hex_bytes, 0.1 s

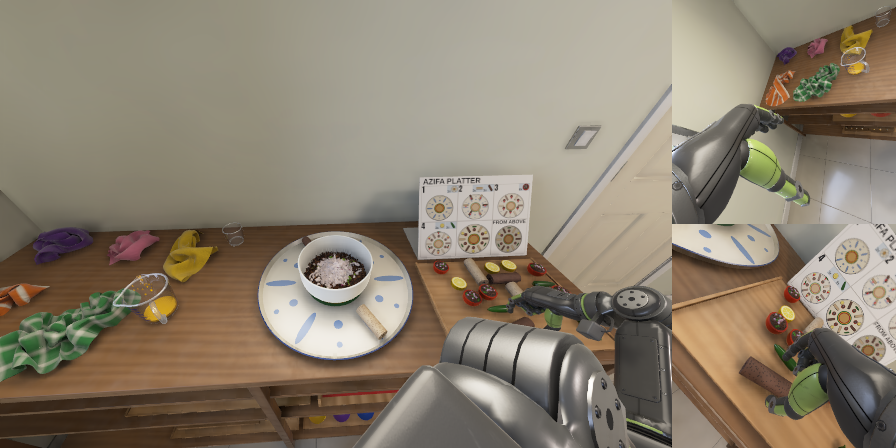R 485 548 311, 0 100 0, -38 0 92, 37, tips 15 11 124, 15 82 125, 6 44 74, -9 40 66, -21 39 59. L -511 146 -161, 0 100 0, 64 0 -77, 96, tips 15 12 123, 21 -106 124, 4 -106 125, -13 -107 122, -28 -104 102. Base. Head -40 37. Camera 615, 0 60 80, 100 0 0

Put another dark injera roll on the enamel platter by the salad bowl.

7FE7F686C7FE80181BA7380083C8008007CA800800800800800800800800800800800800800800800800000800800800800800800800800800800800800800800800800800800800800
